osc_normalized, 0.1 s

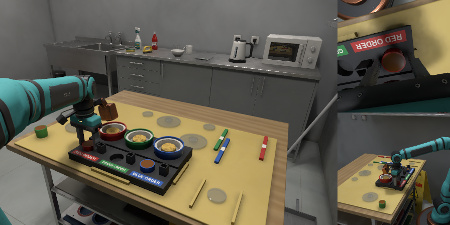R 441 150 58, 0 0 -100, 11 99 0, 62. Camera -148 -383 527, 86 31 -41, 35 -94 2

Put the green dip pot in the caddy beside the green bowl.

[0.000, 0.000, 0.000, 0.000, 0.000, 0.000, -0.12]
